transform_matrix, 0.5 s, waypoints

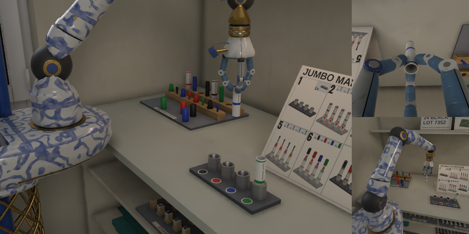R 502 -279 193, 2 2 -100, 53 85 3, 17, tips 0 -15 146, 15 9 146, -15 9 146. Base. Camera -291 -1138 522, 53 78 -34, 83 -56 -1
matrix: -0.847 0.530 0.020 0.502 0.531 0.847 0.020 -0.279 -0.006 0.027 -1.000 0.193; gripper: 0.017; thumb: 0.000 -0.015 0.146; index: 0.015 0.009 0.146; middle: -0.015 0.009 0.146
base: 0.000 0.000 0.000

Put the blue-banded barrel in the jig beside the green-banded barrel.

matrix: -0.847 0.531 0.018 0.379 0.531 0.847 0.020 -0.441 -0.005 0.027 -1.000 0.185; gripper: 0.002; thumb: 0.000 -0.005 0.141; index: 0.003 0.002 0.139; middle: -0.003 0.002 0.139
